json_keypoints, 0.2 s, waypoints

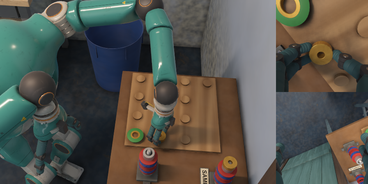R 393 -194 299, 0 0 -100, 0 100 0, 126, tips 0 -75 146, 12 74 147, -12 74 147. L 556 106 35, 0 -2 -100, 19 98 -2, 32, tips 0 25 145, 12 -25 146, -12 -24 146. Base. Camera 768 -486 1089, -28 54 -79, 88 47 1
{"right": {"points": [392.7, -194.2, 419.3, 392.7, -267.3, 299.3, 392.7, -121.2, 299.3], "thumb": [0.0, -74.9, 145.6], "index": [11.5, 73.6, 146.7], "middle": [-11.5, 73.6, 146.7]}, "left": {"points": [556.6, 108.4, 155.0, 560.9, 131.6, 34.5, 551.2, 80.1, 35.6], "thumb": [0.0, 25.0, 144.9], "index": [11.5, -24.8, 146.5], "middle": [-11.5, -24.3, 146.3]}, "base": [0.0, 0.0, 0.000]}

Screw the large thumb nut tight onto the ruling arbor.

{"left": {"points": [556.6, 108.3, 155.4, 559.5, 124.1, 35.0, 552.6, 87.3, 35.8], "thumb": [0.0, 15.0, 141.9], "index": [11.5, -18.2, 144.9], "middle": [-11.5, -18.2, 145.1]}, "base": [-0.1, 0.1, 0.000]}
